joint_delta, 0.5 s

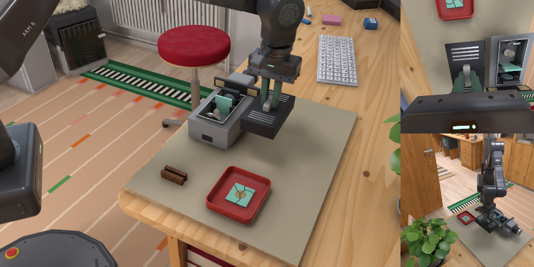R joints 0 59 49 0 71 -43, 739 -71 147, 0 0 -100, -68 73 -1, 15. Torso joints 456. Base. Camera 366 -717 642, 22 74 -63, 95 -30 -2

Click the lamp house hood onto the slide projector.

R442395619500489558485 B500500500
